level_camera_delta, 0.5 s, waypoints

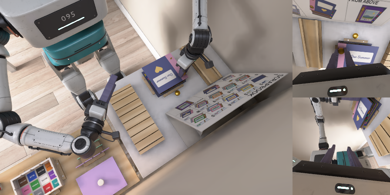R -102 645 285, 27 18 95, -20 97 -13, 50. L 212 790 409, 0 100 0, -70 0 -72, 24. Base. Camera 859, 4 94 33, 100 -4 0

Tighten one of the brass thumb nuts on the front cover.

R500500500 L500500500500614500488 B500500500
